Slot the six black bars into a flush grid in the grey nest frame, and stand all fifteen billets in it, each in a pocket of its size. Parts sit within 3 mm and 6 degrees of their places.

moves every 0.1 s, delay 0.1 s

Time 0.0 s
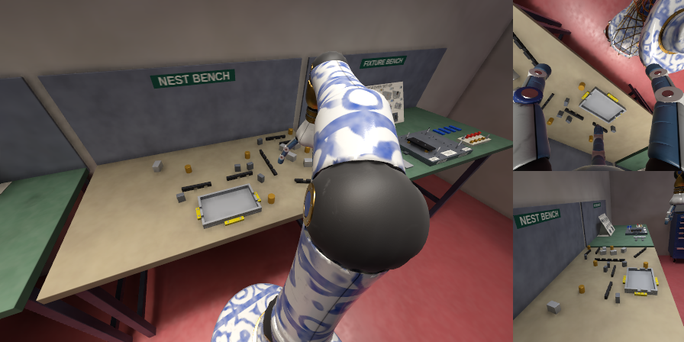C539 R533580358499600501413500450142t500418647i571541647m429541647e520530278 E470539

hold
R500502500
R500509500e500509500
R500518500e500518500
R500524500e500523500
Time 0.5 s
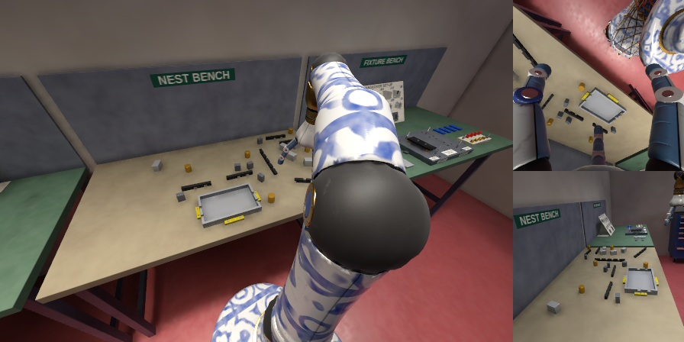C539 R533580358499600501413500450142t500418647i571541647m429541647e520530278 E470539

R500525500e501522499
R500524500e501521499
R500521500e500521500
R500518500e499521500
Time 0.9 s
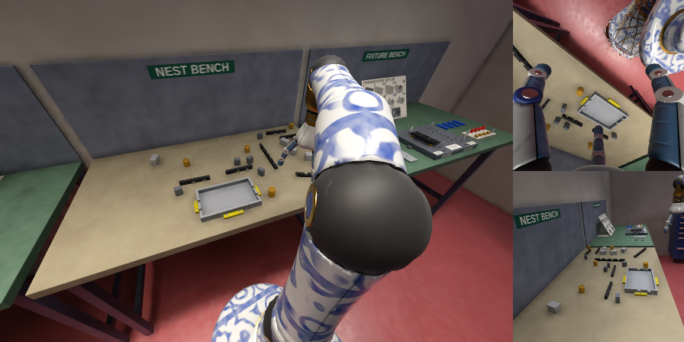C539 R533581358499600501413500450142t500418647i571541647m429541647e520530278 E470539

R500513500e499520501
hold
hold
hold
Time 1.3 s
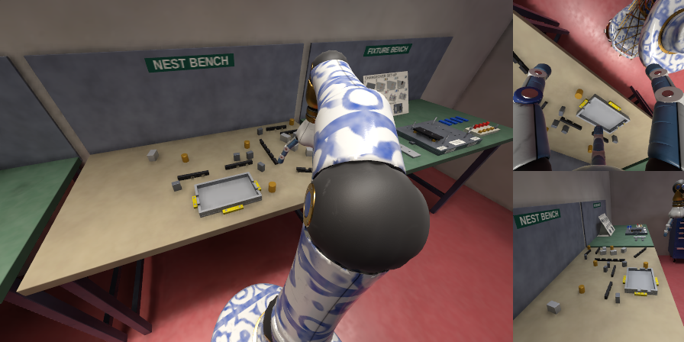C539 R533579358499600501413500450142t500418647i571541647m429541647e520530278 E470539

hold
hold
B501499500
B505495498
B512487495
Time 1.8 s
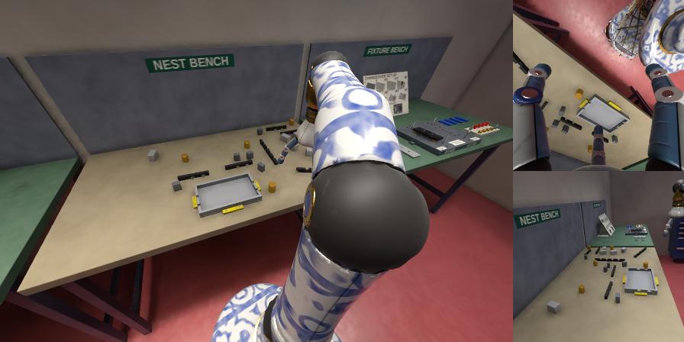C539 R533579358499600501413500450142t500418647i571541647m429541647e520530279 E470539

B520478491
B527470488
B533464485
B538459483
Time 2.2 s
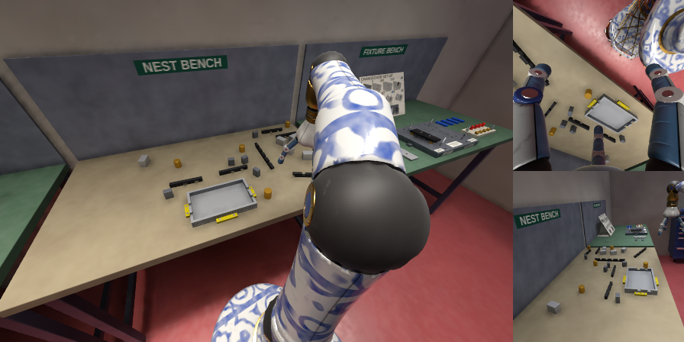C539 R533580358499600501413500450142t500418647i571541647m429541647e520530278 E470539

B542454481
B544451481
B546450480
B546450480
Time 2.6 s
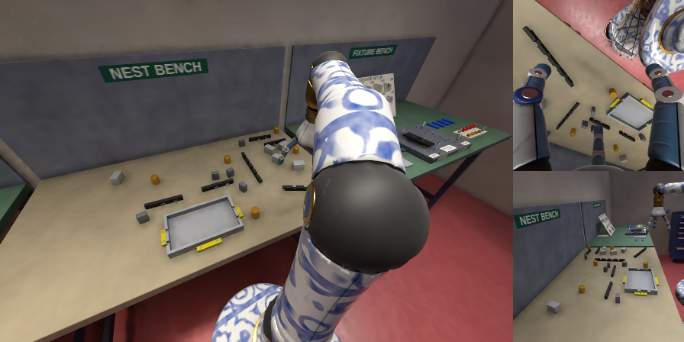C539 R533580358499600501413500450142t500418647i571541647m429541647e520530278 E470539

B544452481
B541456482
B536461484
B531467487
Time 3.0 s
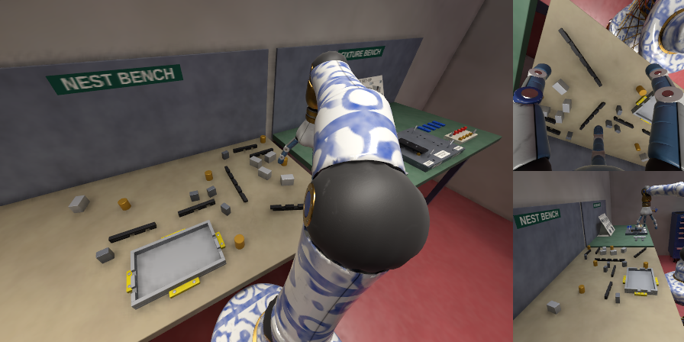C539 R533580358499600501413500450142t500418647i571541647m429541647e520530278 E470539

B524473490
B516482492
B509491496
hold
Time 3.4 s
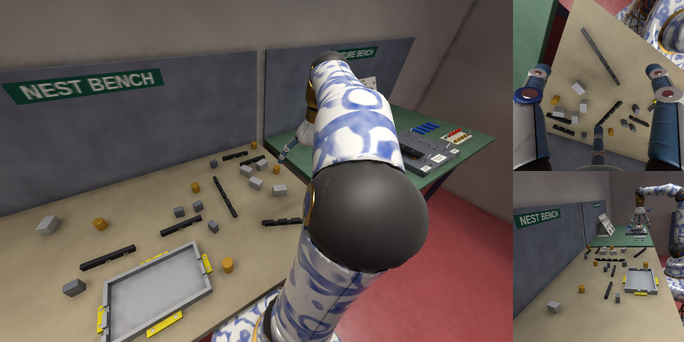C539 R533580358499600501413500450142t500418647i571541647m429541647e520530278 E470539

hold
hold
hold
hold
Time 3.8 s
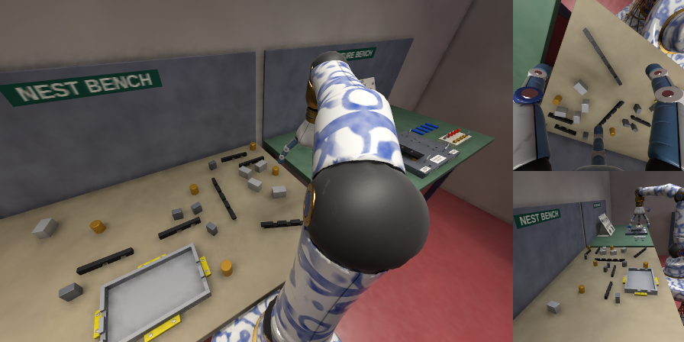C539 R533580358499600501413500450142t500418647i571541647m429541647e520530278 E470539

hold
E503502
E522511
E552527
E583543
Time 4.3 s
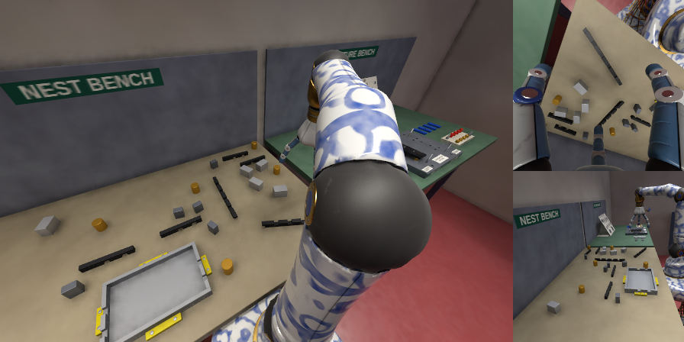C541 R539579357499600501411500454142t500418647i571541647m429541647e522530278 E472541

E601552
E598550
E572537
hold
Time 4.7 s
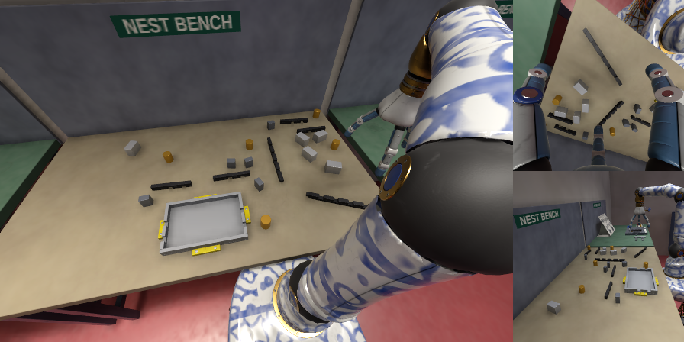C551 R580576337500600501401500487142t500418647i571541647m429541647e537526269 E492551

hold
hold
hold
hold
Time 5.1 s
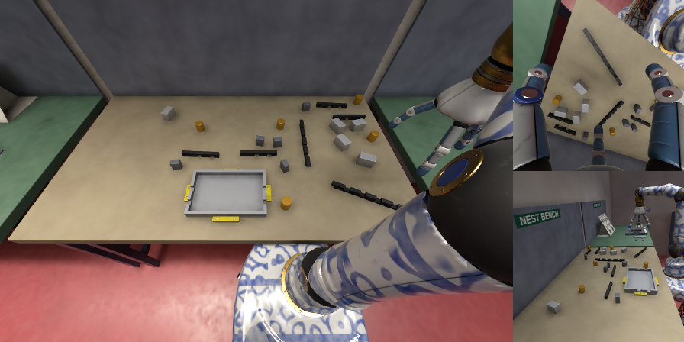C555 R593575326500600501400500501142t500418647i571541647m429541647e542525264 E500555

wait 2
R498500502t500506500i495497500m505497500
R496500505t500512500i490494500m510494500
R492500509i490494500m510494500
R489500513t500509499i491495499m509495499
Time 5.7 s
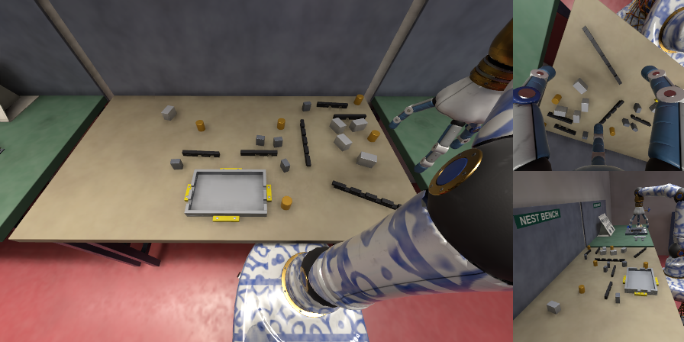C555 R592575328500600501400500501127t500428647i562536647m438536647e541525265 E500555

R486501516t500506500i491495500m509495500
R482502520t500506500i490495500m510495500
R479503524500501500500t500506500i490494500m510494500
R477504526t500507500i490494500m510494500
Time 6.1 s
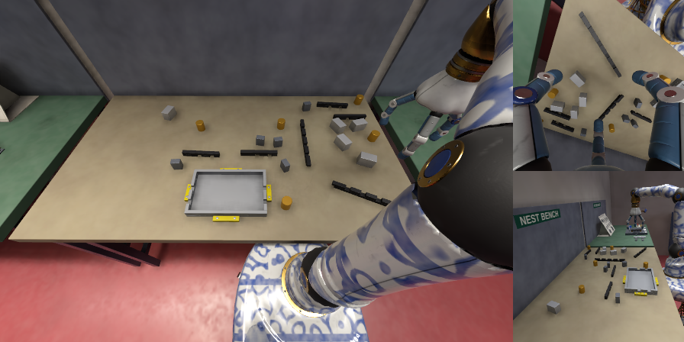C555 R584575337500600501400500501105t500436647i551530647m449530647e540525269 E500555

R477505527t500507500i490494500m510494500
R477506526t500508500i490494500m510494500
R477507526t500508500i490494500m510494500
R477508527t500509500i490494500m510494500
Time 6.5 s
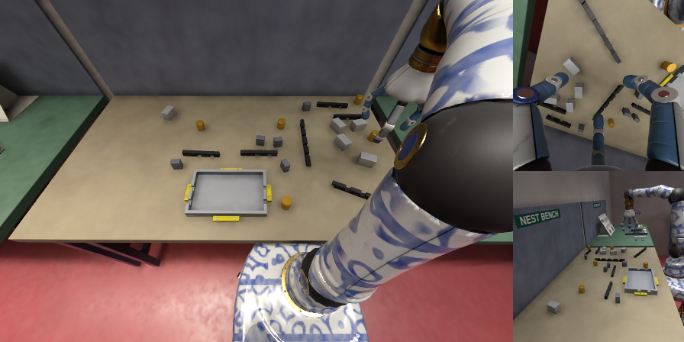C555 R574578348500600500400500502081t500445647i540523647m460523647e538526275 E500555

R478508527500501500500t500509500i489494500m511494500
R477509526t500509500i489494500m511494500
R477511525t500512500i490494500m510494500
R478513525t500512500i495497500m505497500
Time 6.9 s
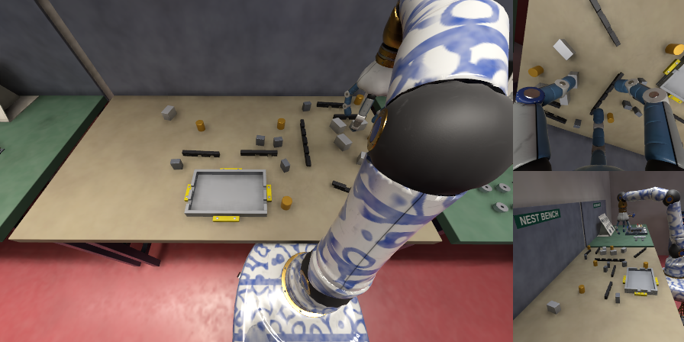C555 R565582359500600500400500502055t500457647i528516647m472516647e535527284 E500555

R479514525t500512500i497498500m503498500
R479516524t500506500i498499500m502499500
R479518524501501500500t500507498i489493496m511493496
R480520523t500502500i499500500m501500500
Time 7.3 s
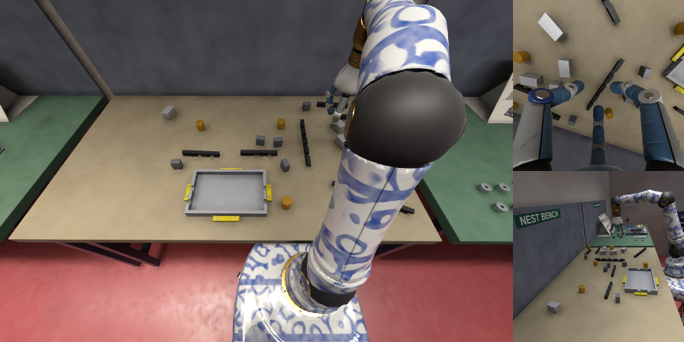C555 R555589370500600500400500503041t500468646i523513646m477513646e532529292 E500555

R481521521t500504499i496498498m504498498
R483523520t500512497i489494495m511494495
R484526518t500502501i503502501m496502501
R486528516t500499501i506503502m494503502
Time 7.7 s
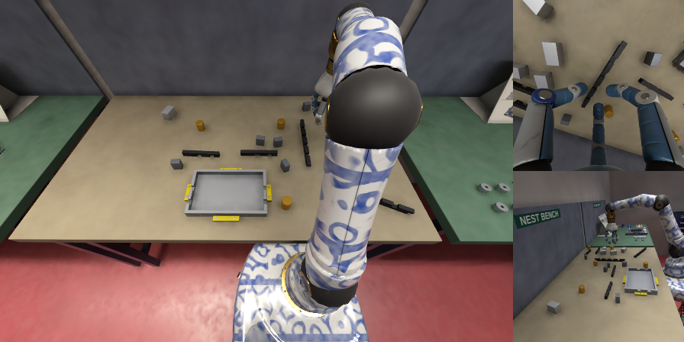C555 R548599378500600500400500503022t500477645i515509643m485509643e529533299 E500555

R488530513
R491530510e491507513
R494527506
R496524504
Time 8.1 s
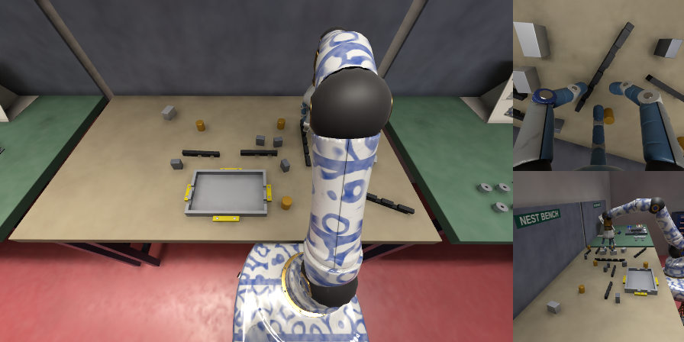C555 R544612383500600500400500503039t500472646i524514646m476514646e526536304 E500555

R498519502
R499515501500501500500
R500510500
R500507500500500500500
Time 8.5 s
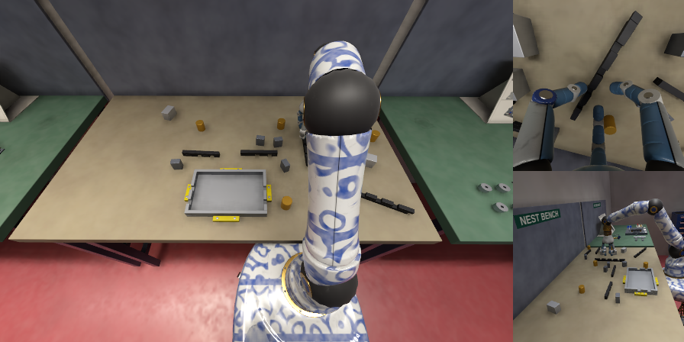C555 R543618383500600500400500504040t500472646i524514646m476514646e525537306 E500555

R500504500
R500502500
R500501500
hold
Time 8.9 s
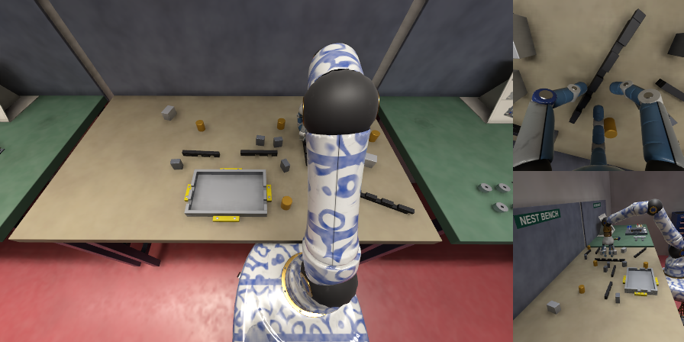C555 R543620384500600500400500504040t500472646i524514646m476514646e525537307 E500555

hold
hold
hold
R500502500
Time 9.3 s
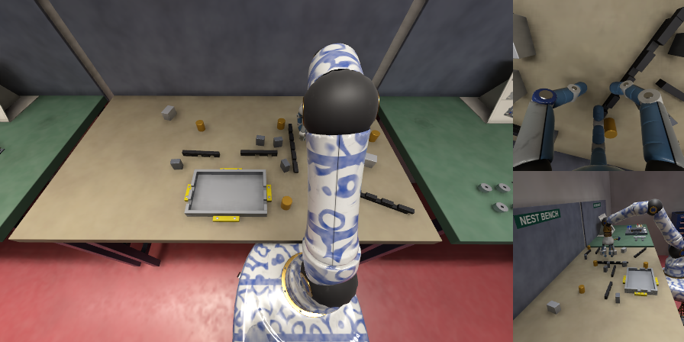C555 R543620384500600500400500504040t500472646i524514646m476514646e525537307 E500555

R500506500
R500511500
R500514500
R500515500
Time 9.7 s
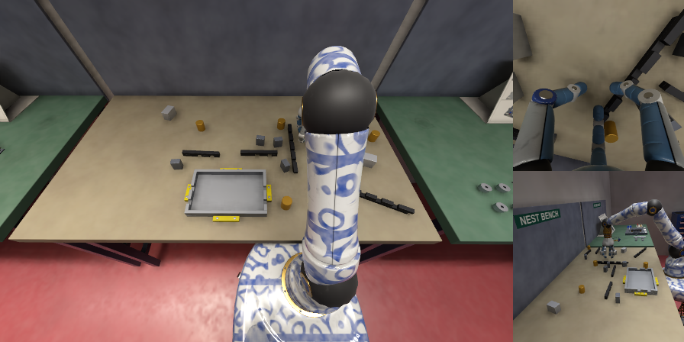C555 R543624384500600500400500504040t500472646i524514646m476514646e525538308 E500555

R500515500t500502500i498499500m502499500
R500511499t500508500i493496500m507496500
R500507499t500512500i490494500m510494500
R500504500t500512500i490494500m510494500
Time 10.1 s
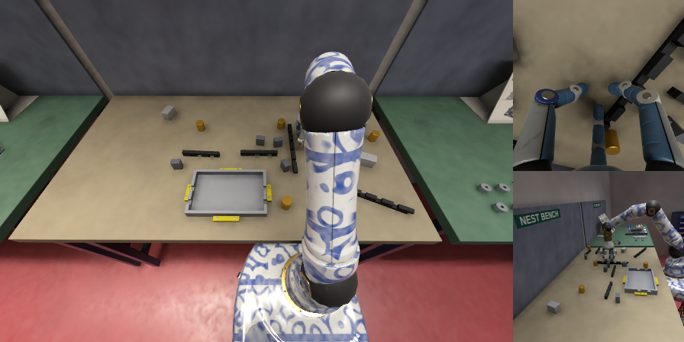C555 R543629383500600500400500504028t500479647i519511647m481511647e524539309 E500555

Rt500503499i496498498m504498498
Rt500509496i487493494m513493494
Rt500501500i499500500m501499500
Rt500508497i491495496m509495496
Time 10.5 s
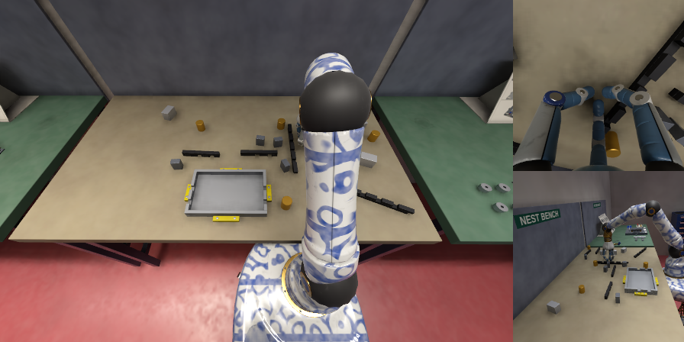C555 R543629384500600500400500504006t500488644i509505643m491505643e524539309 E500555

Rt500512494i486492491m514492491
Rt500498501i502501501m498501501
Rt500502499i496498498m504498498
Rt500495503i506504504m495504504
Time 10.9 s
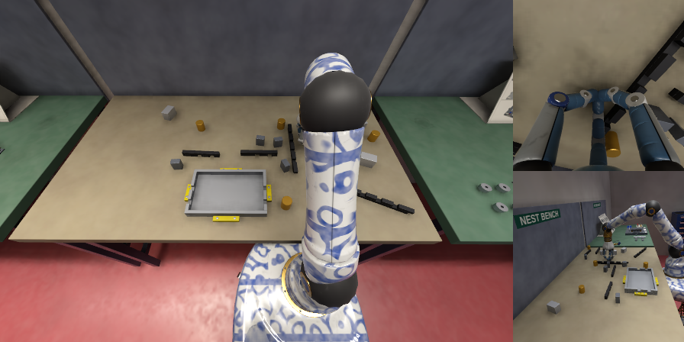C555 R543629384500600500400500504004t500489644i508505644m492504644e524539309 E500555

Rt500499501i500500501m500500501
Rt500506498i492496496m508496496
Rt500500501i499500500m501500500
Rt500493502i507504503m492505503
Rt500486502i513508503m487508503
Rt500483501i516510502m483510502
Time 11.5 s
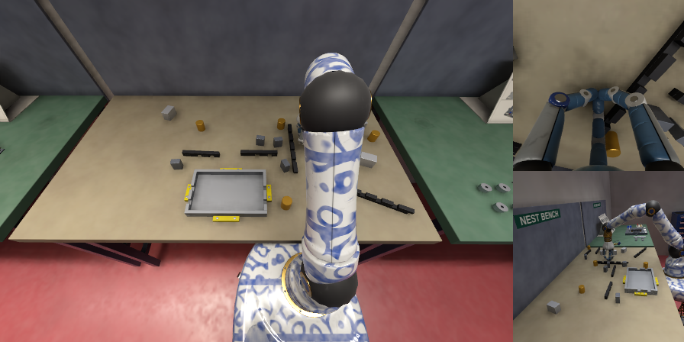C555 R543629384500600500400500504009t500486646i510506645m490506645e524539309 E500555

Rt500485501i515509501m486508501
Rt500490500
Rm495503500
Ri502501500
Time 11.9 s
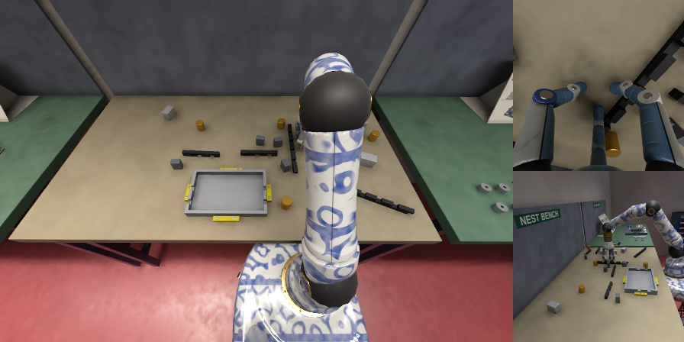C555 R543629384500600500400500504044t500470647i526515647m475515647e524539309 E500555

hold
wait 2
R500494499i499499500m501500500
R498488498t500506498i492495497m508495497
R490482494t500502500i498499500m502499500
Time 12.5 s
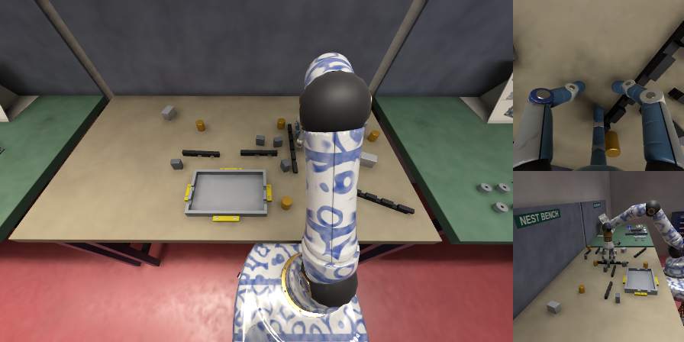C555 R543628383500600500400500504046t500469646i526515647m474515646e525538308 E500555

R481478490500499501500t500504499i494497498m505497498
R477482488t500511497i487492495m513492495
R478489488500499500500t500501500i499499500m501499500
R481495490t500498501i505502502m496502502
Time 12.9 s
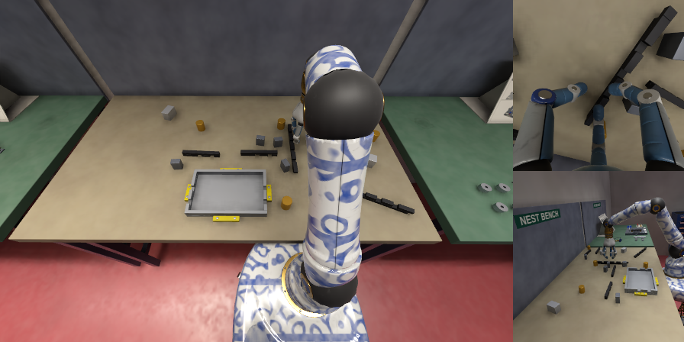C555 R535620379500600501400500503025t500477644i517510643m483510643e524534301 E500555

R486497492499499500500
R491499495
Rt500499501
R498500499
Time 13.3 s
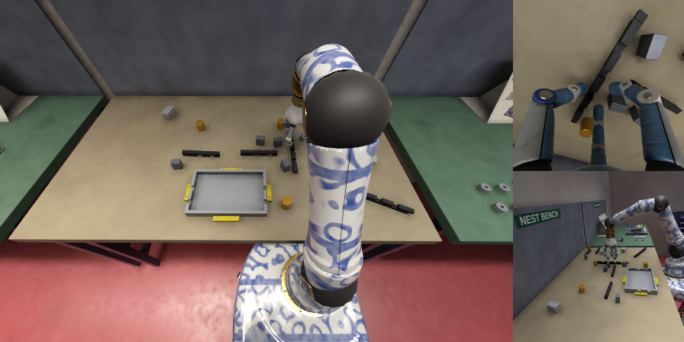C555 R530619376500600500400500502038t500473646i524513646m477513646e523533299 E500555

hold
hold
hold
R500502500
R500505500
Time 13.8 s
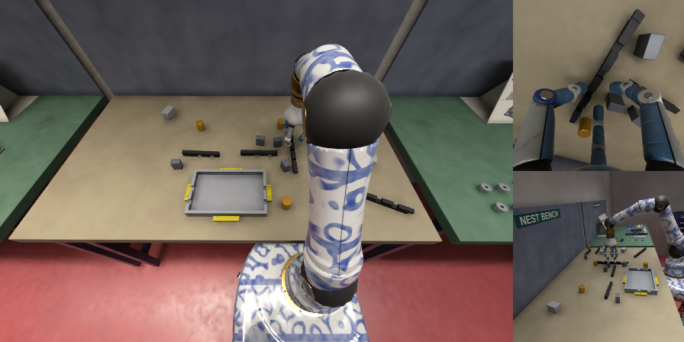C555 R530619376500600500400500502039t500472647i524513647m476513646e523533299 E500555

R499510500
R499514500501499500500
R500517500
R500516499500500500500t500503500i498499500m502499500
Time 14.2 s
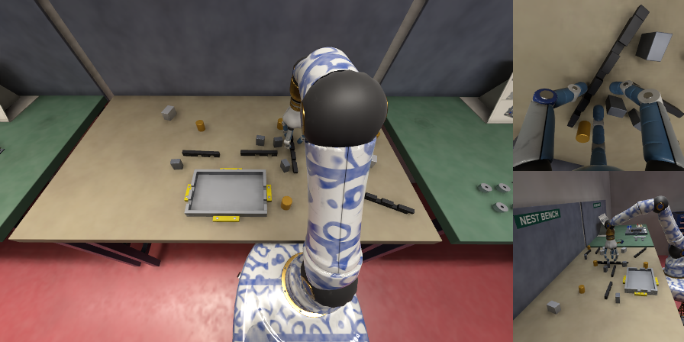C555 R529624376500600500400500501039t500472647i524513647m476514646e522534300 E500555

R500512499t500509500i493496500m507496500e495503504
R500507500t500512500i490494500m510494500
R500503500t500511500i489494500m510494500
R500502500t500504498i495498498m504498498
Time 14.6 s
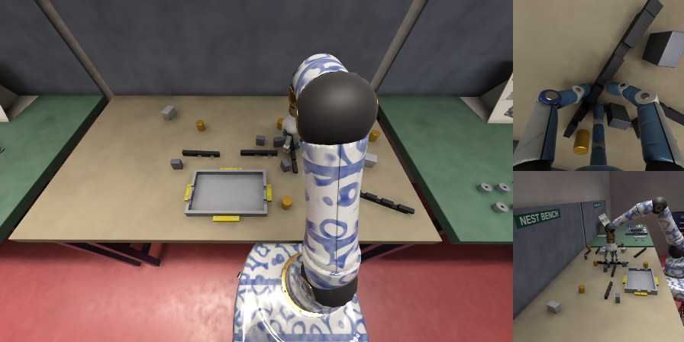C555 R529629376500600500400500501027t500479647i519511647m481511647e521535301 E500555

Rt500510495i488493493m511493494
Rt500517490i481487486m519488487
Rt500521489i479485485m522486485
Rt500521488i486487489m515487488
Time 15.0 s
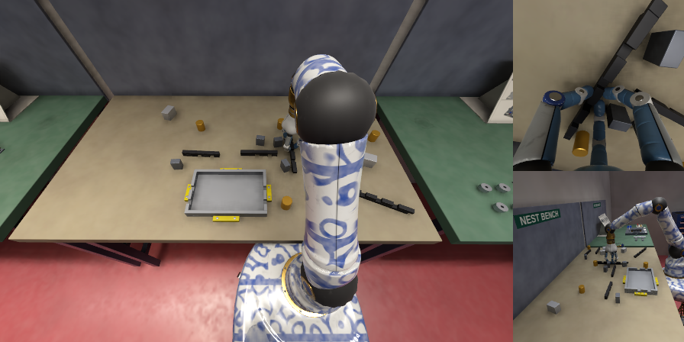C555 R529629376500600500400500501009t500483646i507508642m493508643e521535302 E500555

Rt500521489i485487489m515487489
Rm514487489
hold
hold
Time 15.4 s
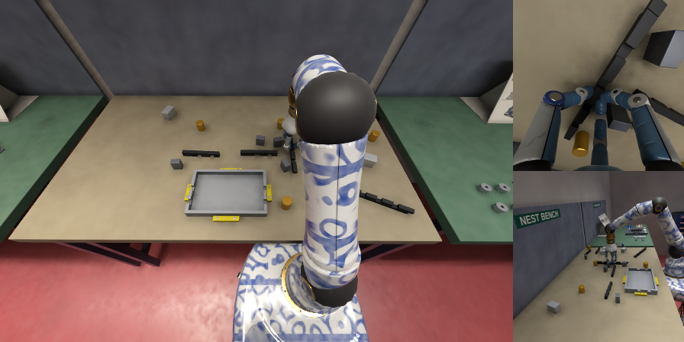C555 R529629376500600500400500501008t500484646i506508642m494508642e521535302 E500555

R501492500
R500484500
R499472499
R495464496500501500500
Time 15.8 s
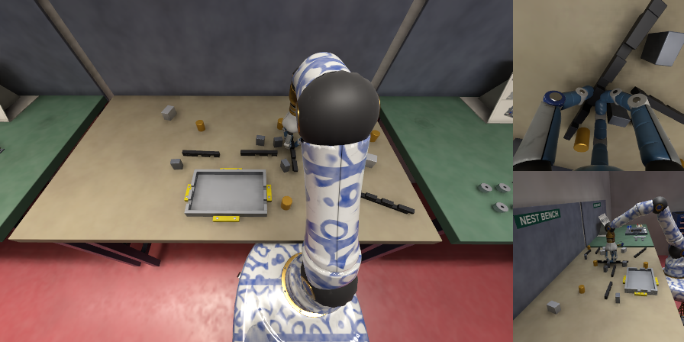C555 R529626376500600500400500501008t500484646i506508642m494508642e521534300 E500555

R483467482500507500500
R470478468500515499500
R462486460500520499500
R460492458499523499500
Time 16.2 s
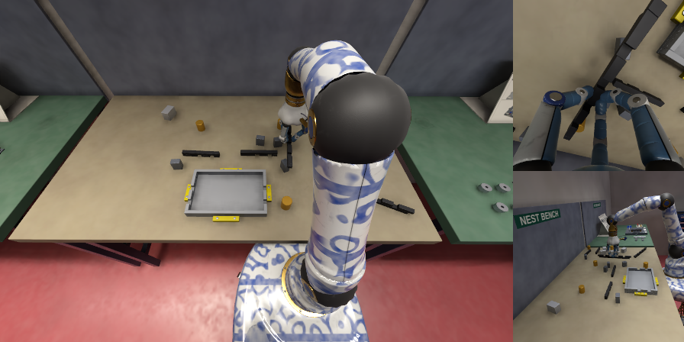C555 R521613367501600501401500516008t500484646i506508642m494508642e525528286 E500555

R459496457499527499500
R459498457499530499500
R460499458499532500500
R460501458499535500500
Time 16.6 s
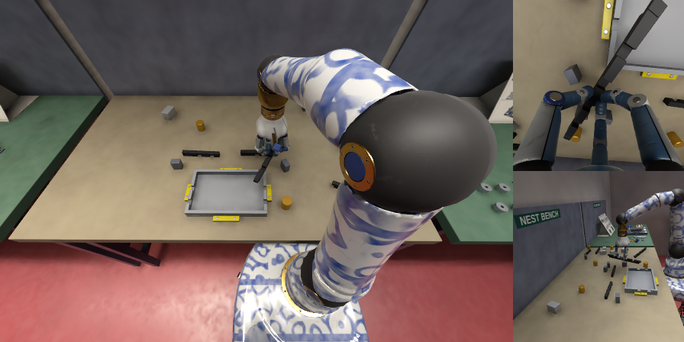C555 R504611349502600500415502553008t500484646i506508642m494508642e529526274 E500555

R459503458499538500500
R460504459498539500500
R463506461498539500500
R466508464498537500500
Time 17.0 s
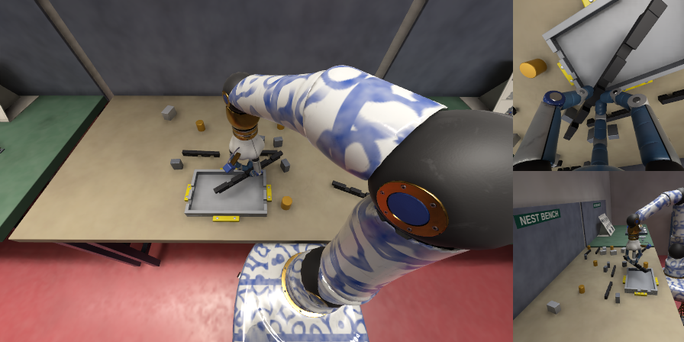C555 R487612332502600498456503590008t500484646i506508642m494508642e531525270 E500555

R473509471499531500500
R479510478499525501500
R485510484499516501500
R490510489499508501500
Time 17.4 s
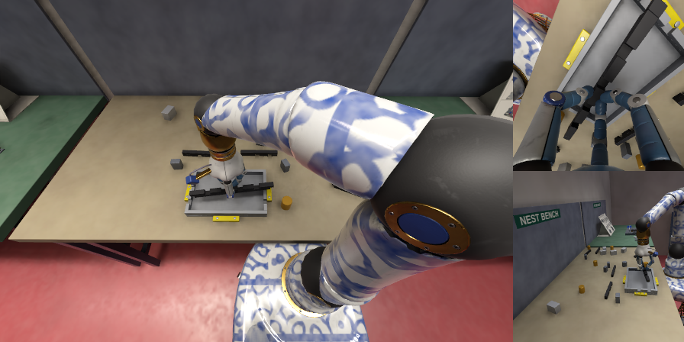C555 R476616320500600496496504600008t500484646i506508642m494508642e530525269 E500555

R495508494
R498505498
hold
hold
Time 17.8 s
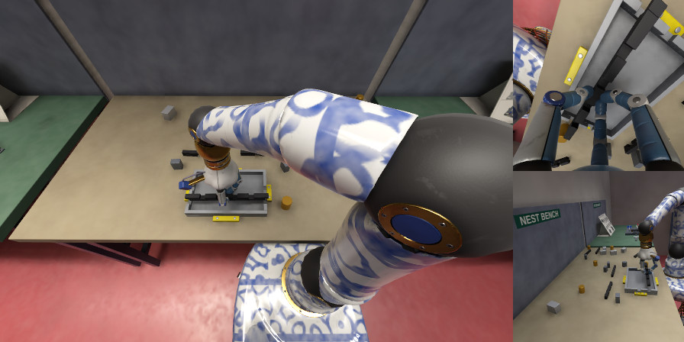C555 R474619318500600495500505600008t500484646i506508642m494508642e529525270 E500555

hold
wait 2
R499503499499501500500
R498505498499501501500
R498505498
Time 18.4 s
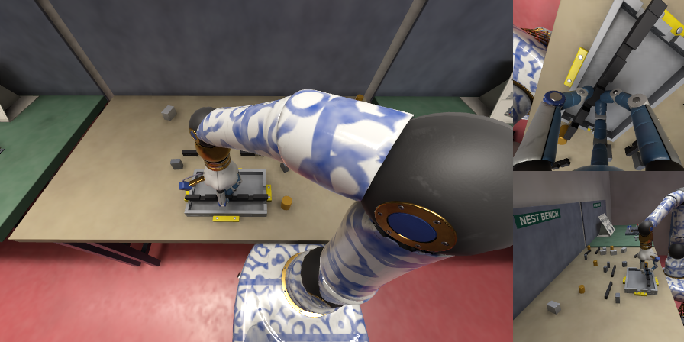C555 R474621318499600494501506600008t500484646i506508642m494508642e529525270 E500555

R500504499
R500504500
R500503500
R500502500
